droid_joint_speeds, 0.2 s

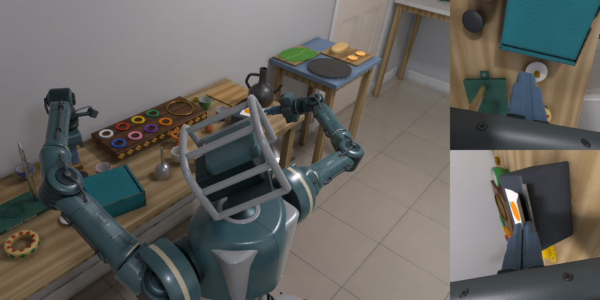R joints 141 97 -132 66 -42 60 -157, 469 -627 95, 83 36 -42, -39 -17 -91, 0. L joints 119 15 -108 50 118 -101 -69, 574 150 184, -1 0 -100, -98 20 1, 0. Torso joints 207. Base. Camera -449 540 980, 57 -57 -59, -69 -72 4

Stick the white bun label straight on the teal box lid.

[-0.01, -0.03, 0.22, 0.02, -0.17, 0.11, 0.20, 1.00, -0.01, -0.01, 0.00, -0.01, 0.00, 0.00, -0.01, 1.00, 0.000, 0.000, 0.000, 0.00]
